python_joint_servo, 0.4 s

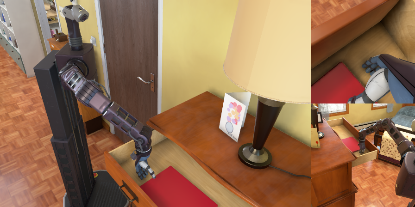R joints -62 126 15 71 128 -50 -152, 482 -498 1115, 52 -37 -77, -64 44 -64, 69, tips 13 0 104, 20 84 104, 4 80 105, -11 79 102, -23 77 91. Torso joints 886. Camera 594 -1233 1998, -9 82 -56, 99 11 0
arm.servo_j([-1.076, 2.195, 0.270, 1.236, 2.228, -0.876, -2.658])
arm.gripper.move(0.069)
arm.move_thumb(0.013, 0.000, 0.104)
arm.move_index(0.020, 0.084, 0.104)
arm.move_middle(0.004, 0.080, 0.105)
arm.move_ring(-0.011, 0.079, 0.102)
arm.move_little(-0.023, 0.077, 0.091)
torso.move(0.886)

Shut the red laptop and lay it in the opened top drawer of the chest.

arm.servo_j([-1.045, 2.185, 0.261, 1.297, 2.239, -0.945, -2.641])
arm.move_thumb(0.013, -0.001, 0.104)
arm.move_index(0.018, 0.083, 0.105)
arm.move_middle(0.003, 0.079, 0.105)
arm.move_little(-0.024, 0.080, 0.089)
